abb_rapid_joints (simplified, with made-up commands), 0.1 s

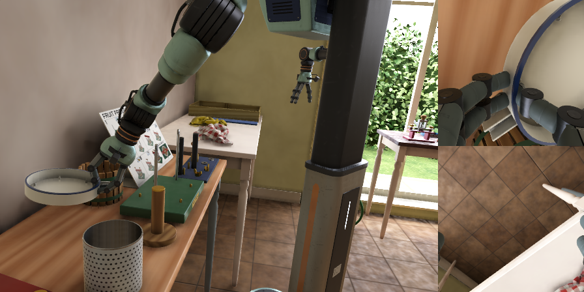R joints 6 57 77 56 -89 -101, 425 -590 1067, 0 0 -100, 0 100 0, 126, tips 0 -75 146, 12 74 147, -12 74 147. L joints -39 47 91 10 -40 -100, 254 573 885, 28 37 -89, 53 71 46, 0, tips 0 6 145, 12 -7 146, -12 -8 146. Torso joints 945. Base. Camera -544 894 1228, 71 -66 -25, -67 -74 7
T_ROB_R: MoveAbsJ [6.4,56.7,76.8,56.3,-89.2,-101.1], v10, fine, tool0;
T_ROB_R: g_MoveTo 126.1;
T_ROB_R: Set_thumb [0.0,-74.9,145.6];
T_ROB_R: Set_index [11.5,73.6,146.7];
T_ROB_R: Set_middle [-11.5,73.6,146.7];
T_ROB_L: MoveAbsJ [-39.4,46.6,91.4,10.4,-40.2,-100.3], v10, fine, tool0;
T_ROB_L: g_MoveTo 0.0;
T_ROB_L: Set_thumb [0.0,5.8,145.0];
T_ROB_L: Set_index [11.5,-7.1,145.8];
T_ROB_L: Set_middle [-11.5,-8.0,145.9];
Set_torso [945.0];
Set_base [0.0,0.0,0.0];

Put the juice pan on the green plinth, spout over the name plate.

T_ROB_R: MoveAbsJ [6.4,56.8,76.7,56.4,-89.1,-101.1], v10, fine, tool0;
T_ROB_L: MoveAbsJ [-40.6,48.4,99.6,9.8,-44.9,-101.6], v400, fine, tool0;
T_ROB_L: Set_thumb [0.0,-24.1,124.2];
T_ROB_L: Set_index [11.5,15.6,133.2];
T_ROB_L: Set_middle [-11.5,15.7,133.0];
